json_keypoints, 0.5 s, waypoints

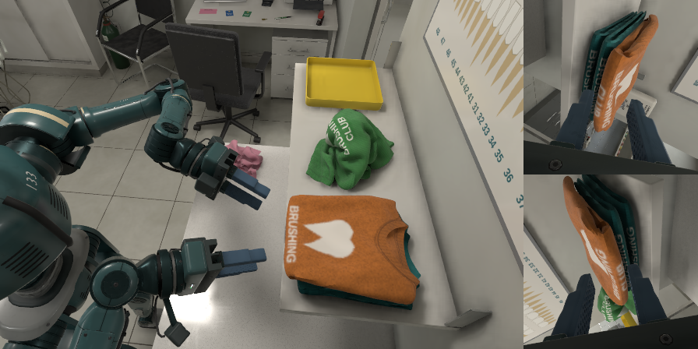R 561 -68 1314, 89 33 -33, -34 0 -94, 35. L 562 59 1314, 88 -33 -33, 34 -2 94, 35. Base. Camera 588 -279 1813, -4 62 -78, 100 6 0
{"right": {"points": [455.0, -107.6, 1353.1, 570.8, -68.2, 1339.5, 552.0, -68.3, 1288.3]}, "left": {"points": [455.7, 99.1, 1353.0, 571.3, 58.7, 1339.6, 552.5, 59.5, 1288.0]}, "base": [0.0, 0.0, 0.000]}

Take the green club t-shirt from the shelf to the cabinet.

{"right": {"points": [455.8, -107.6, 1352.7, 571.6, -68.1, 1339.3, 552.8, -68.3, 1288.0]}, "left": {"points": [462.1, 105.4, 1370.6, 581.5, 69.2, 1359.3, 553.9, 70.4, 1292.9]}, "base": [0.0, 0.3, 0.000]}
